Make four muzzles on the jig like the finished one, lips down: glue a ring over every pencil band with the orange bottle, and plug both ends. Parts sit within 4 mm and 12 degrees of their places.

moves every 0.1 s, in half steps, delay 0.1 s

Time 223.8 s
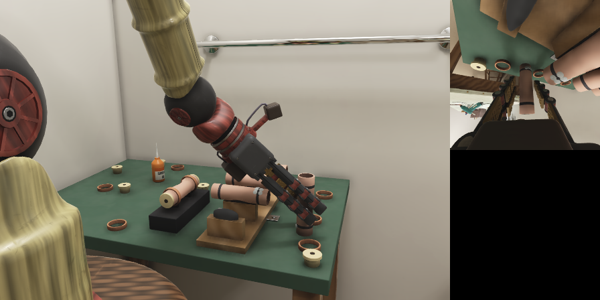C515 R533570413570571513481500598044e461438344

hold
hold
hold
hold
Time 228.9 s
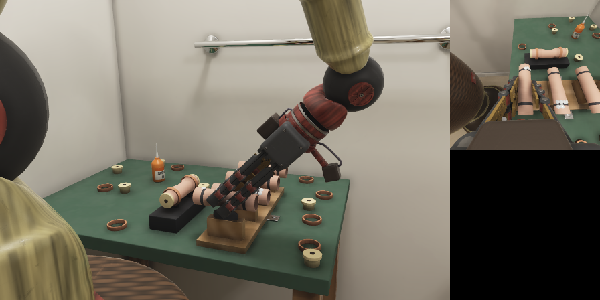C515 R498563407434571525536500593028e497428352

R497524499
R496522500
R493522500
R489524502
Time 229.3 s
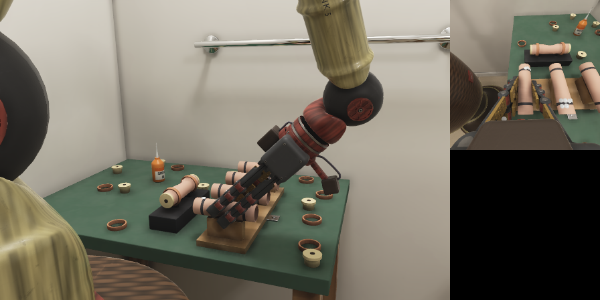C515 R498567407434570526536500593028e499431354

R488528503
hold
hold
hold
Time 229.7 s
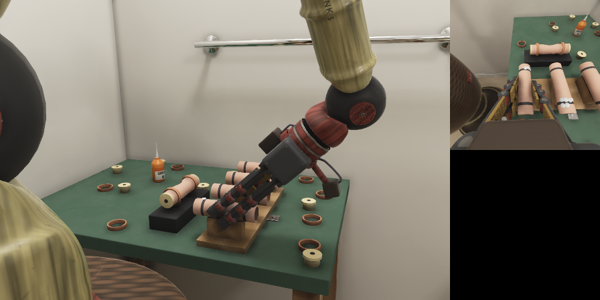C515 R498568407433569526536499593029e500432355

R493510500
R496498498
R498494497
R498490497
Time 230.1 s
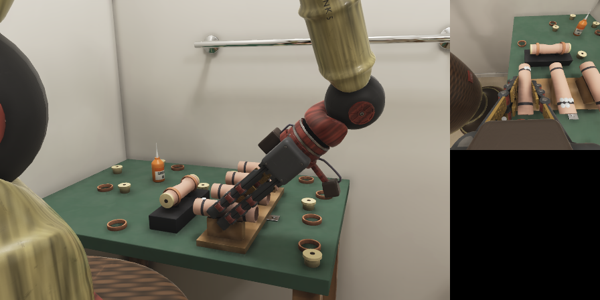C515 R498568407433570526536500593028e500432354

hold
hold
hold
R498494497
R498496497500500500517
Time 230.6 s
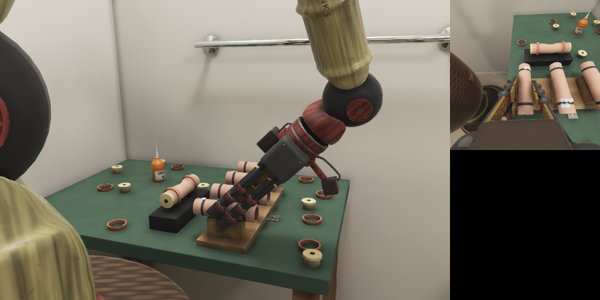C515 R498568407434571526536500593028e499431354

hold
hold
hold
R499498498
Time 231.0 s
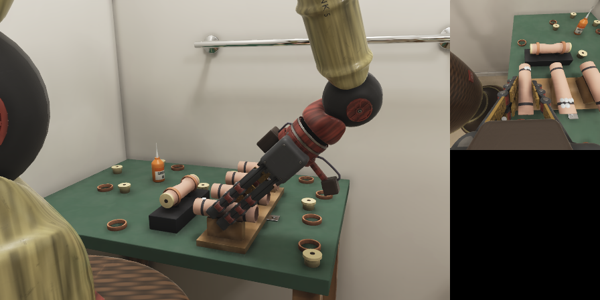C515 R498568406434571526536500593033e499431354

hold
hold
hold
R499494498500500500506
R498486497
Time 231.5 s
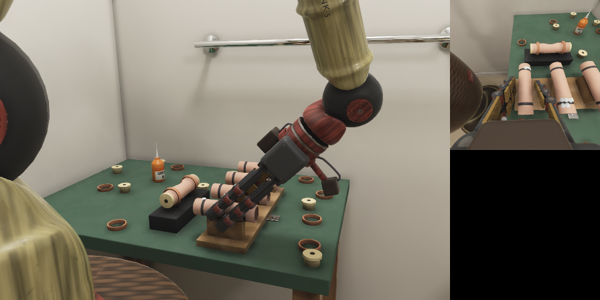C515 R498568406434571526536500593045e499431354

R499476498
R496456500499496494500
R492440507496492486500
R486428515493484476500
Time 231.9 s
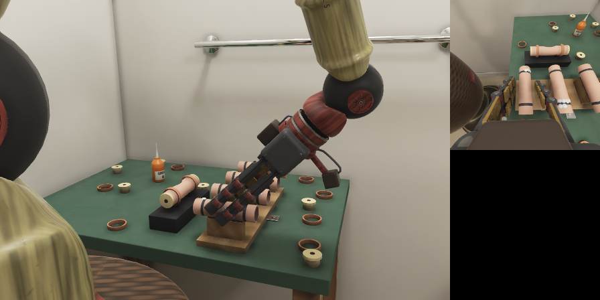C515 R498564407435572525536500593050e496428352

R477428525491478468500
R470442540488472460500
R460458554490470455500
R451478566492470451500
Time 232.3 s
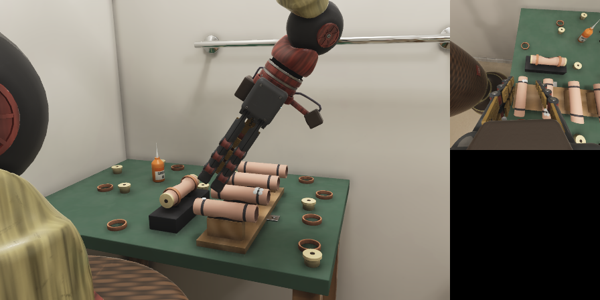C515 R494551412450586512522499598051e480417349

R445488569496470449500
R444494570498470450500
R442494571501470451500
R442494571504470451500
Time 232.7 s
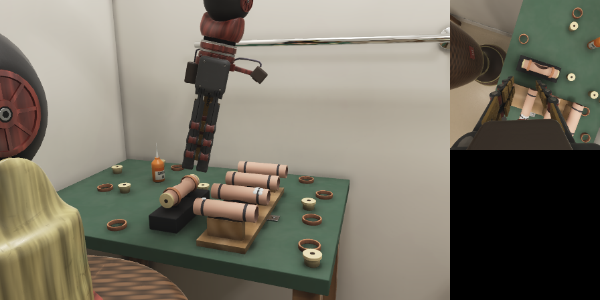C515 R484548426482598500500500600051e465413352

R444496570508468451500
R444498567511468452500
R443498566513470451500
R446498566516470451500
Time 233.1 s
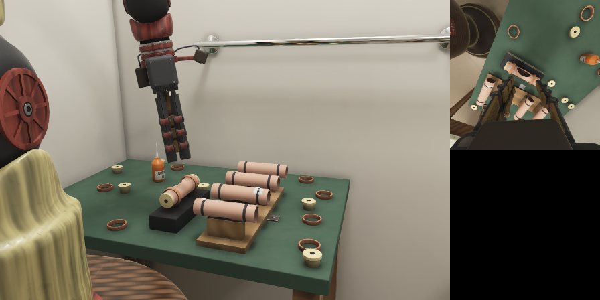C515 R472548440517598503477501597051e454414357

R448502565518470452500
R449504563522468455500
R450506562523468456500
R454514560528468456500
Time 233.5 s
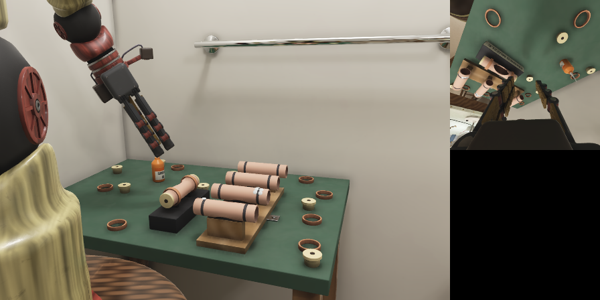C515 R460549455546586522456501590051e442419362

R459526557529468455500
R463544552532468456500
R467556550536468458500
R473566548538468462500
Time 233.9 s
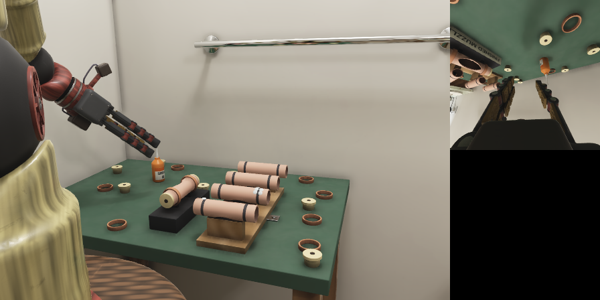C515 R450554467562562549437501578051e431431369

R481566546538468466500
R492558542531474475500
R504544535522482482500
R514524524513490490500
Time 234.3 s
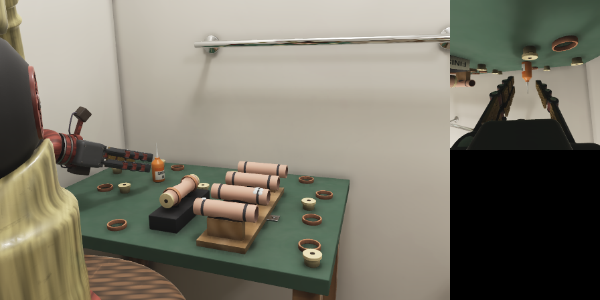C515 R444567478560532573422500563051e423453379

R517512513
hold
R512498500
hold
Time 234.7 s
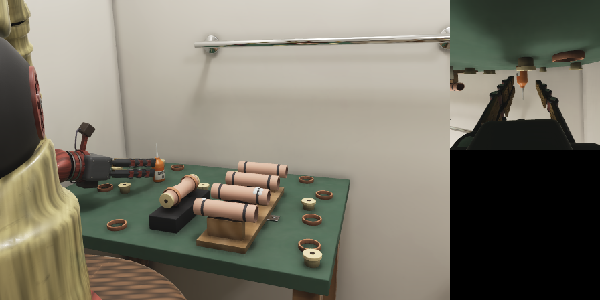C515 R445571482557526578420500559051e424460383

hold
hold
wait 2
R503496498
R505496497
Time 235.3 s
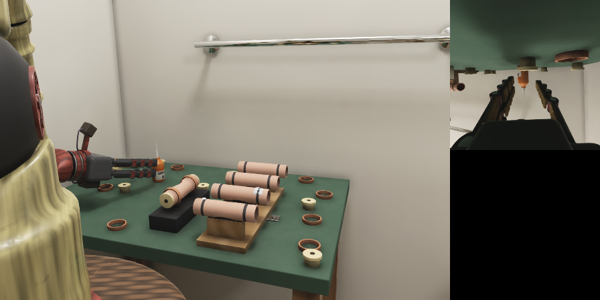C515 R446571482558526578420500560051e424460383

R505496497
hold
hold
R509500504
R517504509
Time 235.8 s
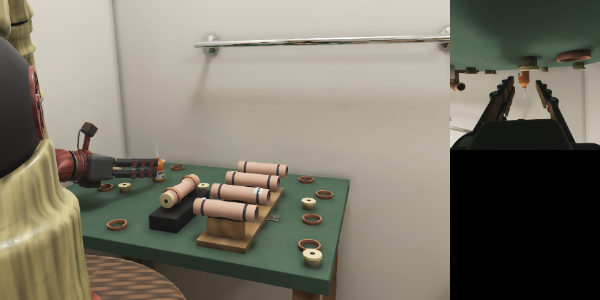C515 R447571482558526578420500560051e424459383

R523508516
R527508522
R526510524
R521508525
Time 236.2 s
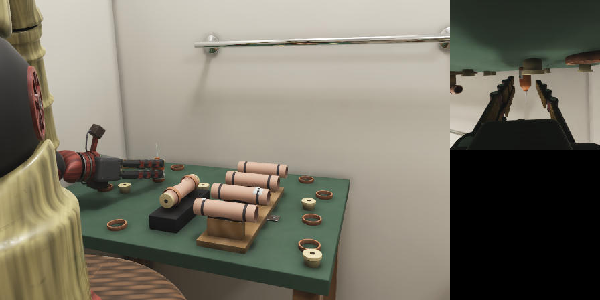C515 R450572484558526578420500560051e426462386

R517506518
R513502511500500500476
R507500505
hold
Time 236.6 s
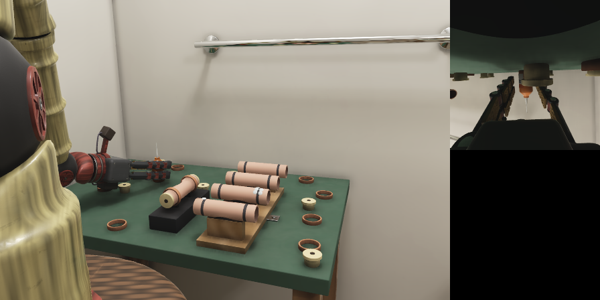C515 R454575489558526577420500560051e428464388

hold
hold
hold
hold
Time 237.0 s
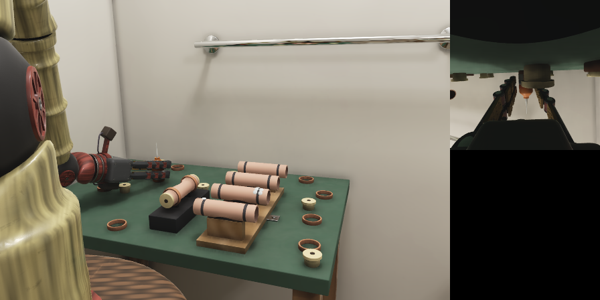C515 R454575490558526577420500560038e429464389

hold
hold
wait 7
R502494499
R502488499
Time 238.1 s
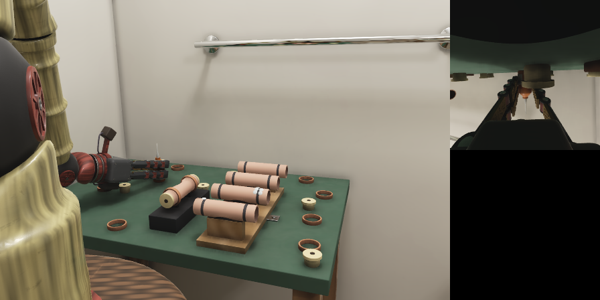C515 R454575490558526577420500560030e429464389

R502476496498502501500e502490492
R510462489492506507500e509464476
R518450483483512515500
R533446474470522527500
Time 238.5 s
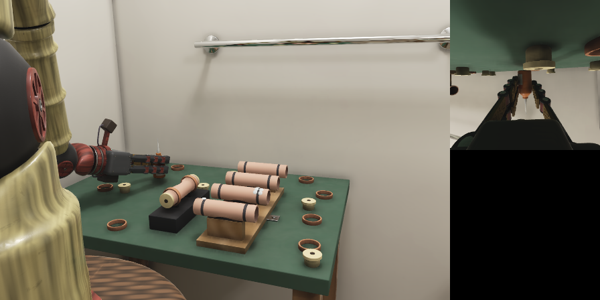C515 R455570489559530575421501562030e429461386

R543452463459532538500
R548458460457536546500
R547466458459534549500
R547470461462534550500
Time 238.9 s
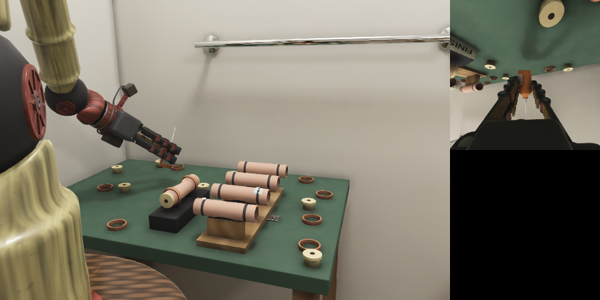C515 R463562481560563550436500577030e436441380

R548470460466534552500
R551472461469534553500
R555472456471534557500
R557474455473536560500
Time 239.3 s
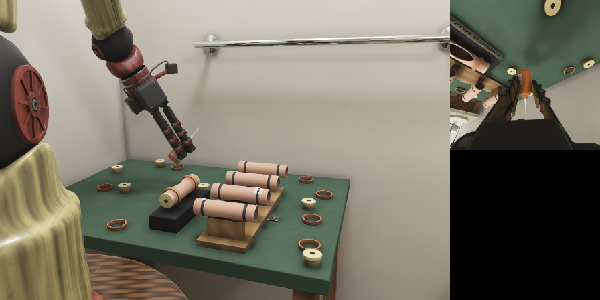C515 R473556473540590520456500590030e447427379

R560474451477538564500
R563476449481538567500
R564476446487536568500
R562478447491536568500
